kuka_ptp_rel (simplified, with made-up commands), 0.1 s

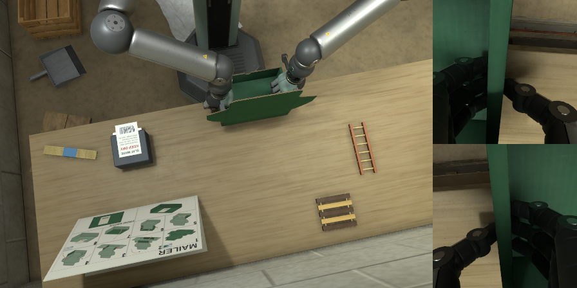R joints 98 25 -116 104 -66 1 78, 492 -111 892, 1 0 -100, -1 100 0, 7, tips 0 -12 142, 23 13 145, 0 13 146, -23 12 145. L joints 99 29 -118 107 -65 1 76, 484 138 888, 0 0 -100, 0 100 0, 7, tips 0 5 141, 23 -20 145, 0 -20 145, -23 -20 145. Torso joints 770. Base. Camera 846 -193 2009, -19 4 -98, 19 98 0

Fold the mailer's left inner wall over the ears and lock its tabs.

R: GRIP(11.0)
R: SET_thumb({thumb_x 0.0, thumb_y -2.2, thumb_z 0.0})
R: SET_index({index_x 0.0, index_y 2.6, index_z 0.5})
R: SET_middle({middle_x 0.0, middle_y 1.2, middle_z 0.0})
R: SET_ring({ring_x 0.0, ring_y 2.2, ring_z 0.0})
L: GRIP(10.6)
L: SET_thumb({thumb_x 0.0, thumb_y 2.3, thumb_z 0.3})
L: SET_index({index_x 0.0, index_y -3.1, index_z 0.1})
L: SET_middle({middle_x 0.0, middle_y -3.1, middle_z 0.1})
L: SET_ring({ring_x 0.0, ring_y -3.1, ring_z 0.1})
